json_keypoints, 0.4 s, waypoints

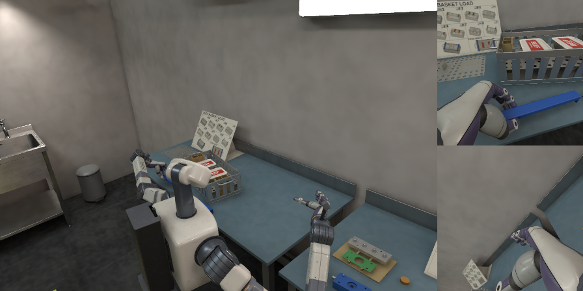R 534 -132 264, 3 100 6, 99 -3 -13, 96, tips 15 -12 123, 21 106 124, 4 106 125, -13 107 122, -28 104 102. L 197 770 49, 15 -52 -84, -96 -26 0, 17, tips 15 -31 124, 24 -63 125, 6 -63 125, -10 -41 57, -22 -41 52. Base. Camera -250 -949 1013, 40 82 -41, 88 -47 -9
{"right": {"points": [529.4, -252.2, 256.7, 476.1, -130.9, 271.3, 591.1, -134.0, 256.0], "thumb": [14.9, -12.1, 123.1], "index": [21.1, 105.7, 124.2], "middle": [3.9, 106.3, 125.3], "ring": [-12.5, 106.7, 121.6], "little": [-28.1, 104.4, 102.2]}, "left": {"points": [179.8, 832.9, 149.9, 179.5, 765.3, 49.1, 215.0, 775.0, 49.2], "thumb": [15.3, -31.1, 124.1], "index": [23.8, -63.1, 125.3], "middle": [6.1, -62.7, 125.1], "ring": [-9.6, -41.0, 57.2], "little": [-21.6, -40.7, 51.7]}, "base": [0.0, 0.0, 0.000]}

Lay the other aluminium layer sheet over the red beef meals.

{"right": {"points": [529.4, -252.4, 256.7, 476.2, -131.1, 271.2, 591.1, -134.2, 255.9]}, "left": {"points": [179.6, 832.5, 165.8, 186.6, 766.8, 65.0, 207.9, 772.7, 65.1], "thumb": [17.1, -48.7, 118.2], "index": [21.8, -53.1, 122.3], "middle": [5.5, -53.5, 121.3], "ring": [-10.6, -43.4, 55.4], "little": [-21.6, -41.9, 50.4]}}
